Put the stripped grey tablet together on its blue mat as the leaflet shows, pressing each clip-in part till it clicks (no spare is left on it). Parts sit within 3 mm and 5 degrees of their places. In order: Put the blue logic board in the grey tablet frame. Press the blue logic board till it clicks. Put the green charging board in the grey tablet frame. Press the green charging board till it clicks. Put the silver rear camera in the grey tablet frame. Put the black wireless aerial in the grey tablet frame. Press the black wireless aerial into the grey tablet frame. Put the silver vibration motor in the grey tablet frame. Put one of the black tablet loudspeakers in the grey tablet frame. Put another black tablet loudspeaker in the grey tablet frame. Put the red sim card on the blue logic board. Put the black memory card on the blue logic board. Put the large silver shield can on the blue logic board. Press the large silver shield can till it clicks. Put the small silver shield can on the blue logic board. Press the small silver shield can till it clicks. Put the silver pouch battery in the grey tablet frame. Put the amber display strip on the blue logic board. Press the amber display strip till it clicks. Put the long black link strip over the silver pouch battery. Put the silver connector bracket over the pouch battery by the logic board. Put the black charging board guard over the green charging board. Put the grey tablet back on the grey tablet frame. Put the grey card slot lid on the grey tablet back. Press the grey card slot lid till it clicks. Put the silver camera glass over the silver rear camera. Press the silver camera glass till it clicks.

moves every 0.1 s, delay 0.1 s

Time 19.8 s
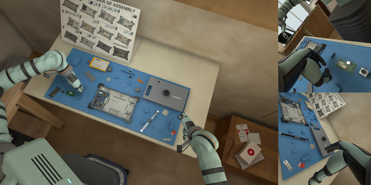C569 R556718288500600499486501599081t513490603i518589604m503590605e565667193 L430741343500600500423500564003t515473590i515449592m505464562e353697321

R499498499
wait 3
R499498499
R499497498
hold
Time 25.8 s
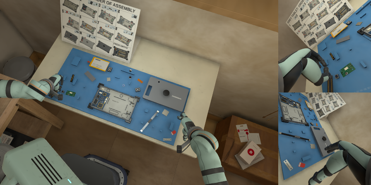C569 R556717288500600499486501599081t513490603i518589604m503590605e565667192 L416731340500600500489500401000t515469590i516453592m505464562e341672311

L505522496i500499500
L501519498
L499515499
L499508499
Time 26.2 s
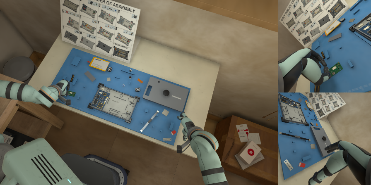C569 R555717288500600500486501599081t513490603i518589604m503590605e565667192 L419739338499600500489500401000t515468590i516453592m505463562e343676314

hold
hold
hold
hold
L501504499500499500500
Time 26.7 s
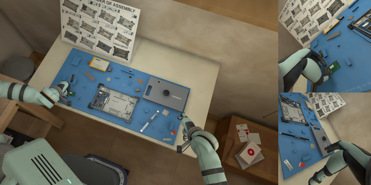C569 R555717288500600500486500599081t513490603i518589604m503590605e565667192 L419741338500600500489500401000t515468590i516452592m505463562e343677314

L503510499
L502511499
L501509500
L504504501
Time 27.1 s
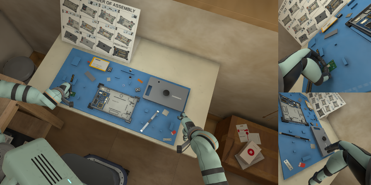C569 R555717288500600499486501599081t513490603i518589604m503590605e565667192 L420746338499600500490500400000t515468590i516452592m505463562e345680316

L507501502
L509500504
L510500505
L509499504
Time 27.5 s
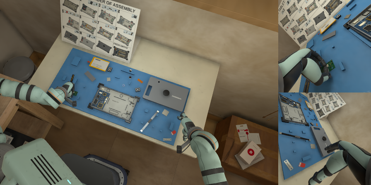C569 R555717288500600500486501599081t513490603i518589604m503590605e565667192 L423746340500600500490500400000t515468590i516453591m505463562e348681318

L507498503i499499502
L504493502
L501488500
L499486499
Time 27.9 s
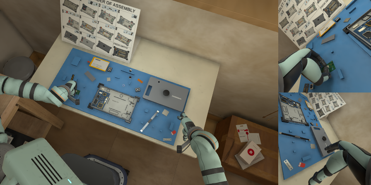C569 R555717288500600500486501599081t513490603i518589604m503590605e565667192 L426744341499600500490500400000t515468590i515452592m505463562e351681319

L499488499i500500499
L499492499
hold
hold
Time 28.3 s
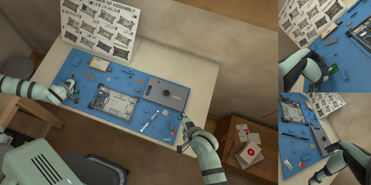C569 R555717288500600500486500599081t513490603i518589604m503590605e565667192 L426741341500600500490500400000t515468590i515452592m505463562e351679319

hold
L499499499500507499500t500504500i500496500
L499498499500515499500
L498498499500525500500
L497499500500534500500e477497484
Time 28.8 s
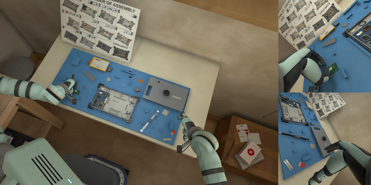C569 R556717288500600500486500599081t513490603i518589604m503590605e565667192 L426741341500600500474500403002t515472590i515449591m505463562e345679316

L497499500500539499500
L497498499500542499500
L497498499500543500500
L497498500500543499500
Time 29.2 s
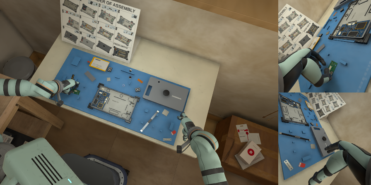C569 R555717288500600500486500599081t513490603i518589604m503590605e565667192 L425741341499600500424499435004t515472590i515449592m505463562e337677310

L498498501500542499500
L498499501500541499500
L498499500499540499500
L499498500499537499500
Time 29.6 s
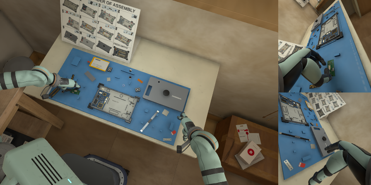C569 R555717288500600500486500599081t513490603i518589604m503590605e565667192 L424741341499600501401499485004t515472590i515449592m505463562e337678310

L499499499500527499500
L499500499500517499500
L499500498500508500500
hold
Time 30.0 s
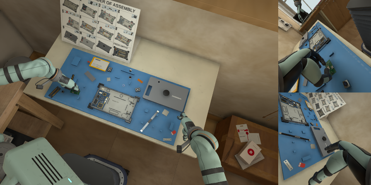C569 R555717288500600500486501599081t513490603i518589604m503590605e565667192 L424741341501600500404501528004t515472590i515449592m505463562e341683313

L500499499
hold
L499499499
L499503497
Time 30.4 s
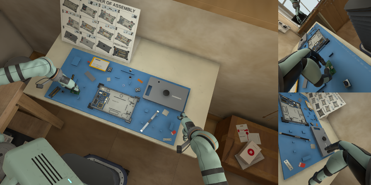C569 R555717288500600500486501599081t513490603i518589604m503590605e565667192 L424741341500600500404500528004t515472590i515449592m505463562e341683314

L499507495500501500500
L499508496
L499508498
L499507499e503500502
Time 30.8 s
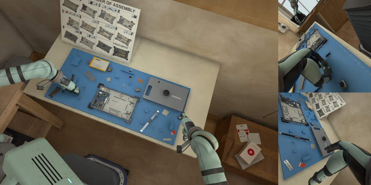C569 R555717288500600500486501599081t513490603i518589604m503590605e565667192 L424745340500600500404500529004t515472590i515449592m505463562e341685314

L499505499e503500502
hold
Li499500501
Lt500497501i500502501
